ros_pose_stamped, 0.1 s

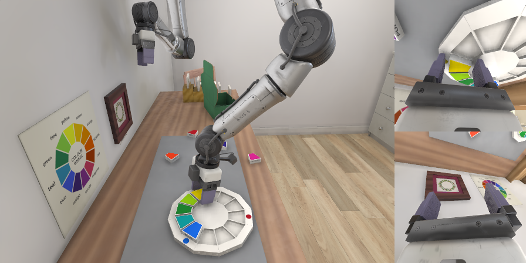R 259 -89 368, 22 18 -96, 15 96 22, 94. L 305 332 39, 17 -3 -98, 20 98 0, 58. Base. Camera 603 768 514, -49 -74 -45, -82 57 -4
right_pose: {position: {x: 0.2594, y: -0.0886, z: 0.3677}, orientation: {x: 0.088, y: 0.985, z: 0.103, w: 0.104}}
right_gripper: {position: 0.0940}
left_pose: {position: {x: 0.3046, y: 0.3317, z: 0.0394}, orientation: {x: 0.102, y: 0.991, z: -0.008, w: 0.089}}
left_gripper: {position: 0.0585}
base: {forward: 0.0000, left: 0.0000, turn_left: 0.000}

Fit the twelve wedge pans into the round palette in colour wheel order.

right_pose: {position: {x: 0.2595, y: -0.0885, z: 0.3679}, orientation: {x: 0.088, y: 0.985, z: 0.103, w: 0.105}}
left_pose: {position: {x: 0.3046, y: 0.3319, z: 0.0414}, orientation: {x: 0.102, y: 0.991, z: -0.009, w: 0.089}}
